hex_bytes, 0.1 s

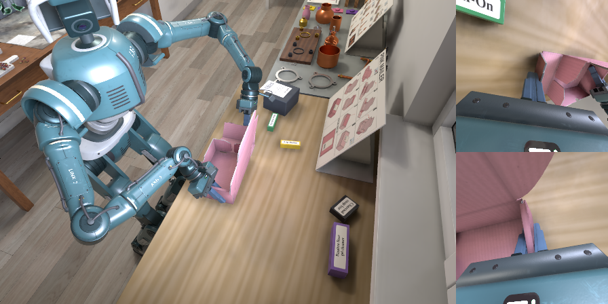R -63 841 562, 58 80 -18, -32 1 -95, 9. L 27 824 866, -13 86 -49, -27 -50 -82, 0. Base. Camera 862, -4 74 67, 100 5 0

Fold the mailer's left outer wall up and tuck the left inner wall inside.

800800800800800800EEA7F68277E57C4808806F47800800800
